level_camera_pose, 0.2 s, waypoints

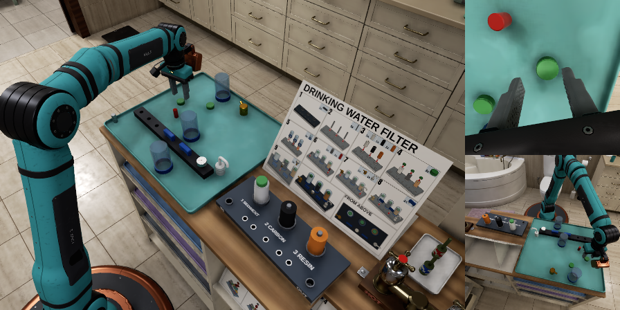R -215 789 1027, 0 100 -1, -84 1 55, 46. Camera 844, -2 74 67, 100 3 0
R446697507500600499416501555046

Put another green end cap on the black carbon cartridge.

R445700509500600500416500555046
